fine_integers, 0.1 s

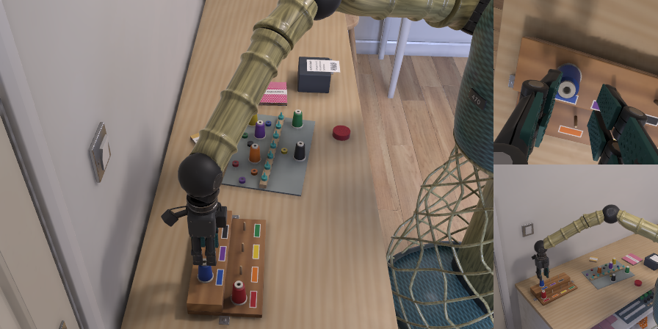R 912 93 129, 0 -1 -100, -36 -93 1, 40. Base. Camera 1066 864 1080, -23 -71 -67, -95 31 0
91213,9338,12886,30779,-5694,1,3951,0,0,0

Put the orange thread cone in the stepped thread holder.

88804,5434,14557,30801,-5707,-37,4451,-2,0,1
